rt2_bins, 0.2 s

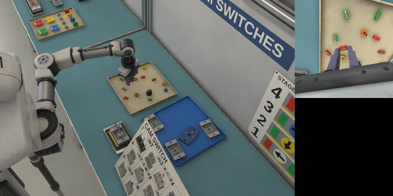R 660 315 65, 0 0 -100, 83 55 0, 21. Base. Camera 402 -658 1153, 22 60 -77, 94 -34 0

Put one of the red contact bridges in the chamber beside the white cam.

0 112 100 141 128 127 117 214 128 128 128
